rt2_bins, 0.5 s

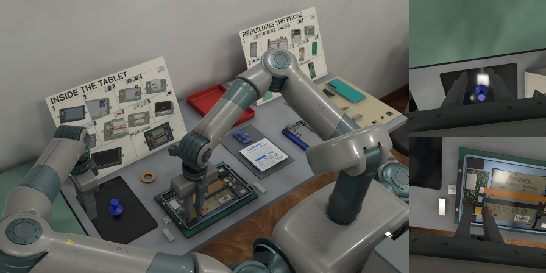R 421 118 31, 0 0 -100, 0 -100 0, 24. L 581 373 69, -1 0 -100, 100 0 -1, 50. Camera -208 574 1022, 59 -46 -66, -59 -81 3

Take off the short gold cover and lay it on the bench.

0 128 128 128 128 128 128 255 128 128 128 128 128 128 154
